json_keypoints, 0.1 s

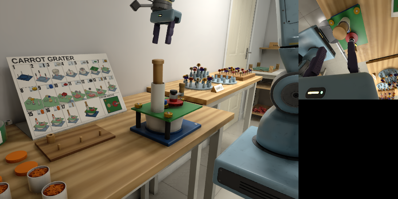R 446 152 332, 3 17 -98, 99 -17 0, 51. Camera -3 691 328, 64 -72 -28, -75 -67 2
{"arm": {"points": [442.2, 131.4, 449.9, 411.0, 158.5, 331.8, 481.0, 146.3, 331.8]}}

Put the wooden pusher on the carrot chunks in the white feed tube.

{"arm": {"points": [443.3, 131.2, 463.9, 411.9, 158.3, 345.8, 481.9, 146.0, 345.8]}}
